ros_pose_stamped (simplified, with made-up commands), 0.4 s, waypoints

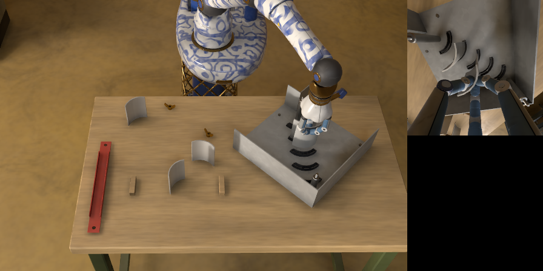R 571 273 998, -5 0 -100, 100 0 -5, 0, tips 0 -9 146, 6 4 146, -7 4 145. Base. Camera 1484 -68 2141, -62 2 -79, 2 100 1
pose: {position: {x: 0.5713, y: 0.2727, z: 0.9977}, orientation: {x: -0.708, y: -0.706, z: 0.017, w: 0.019}}
gripper: {position: 0.0000}
thumb: {thumb_x: 0.0000, thumb_y: -0.0094, thumb_z: 0.1461}
index: {index_x: 0.0059, index_y: 0.0036, index_z: 0.1456}
middle: {middle_x: -0.0066, middle_y: 0.0037, middle_z: 0.1449}
base: {forward: 0.0000, left: 0.0000, turn_left: 0.000}

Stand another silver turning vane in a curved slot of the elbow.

pose: {position: {x: 0.5715, y: 0.2753, z: 0.9830}, orientation: {x: -0.708, y: -0.706, z: 0.012, w: 0.020}}
thumb: {thumb_x: 0.0000, thumb_y: 0.0029, thumb_z: 0.1392}
index: {index_x: -0.0031, index_y: -0.0063, index_z: 0.1385}
middle: {middle_x: 0.0005, middle_y: -0.0052, middle_z: 0.1389}
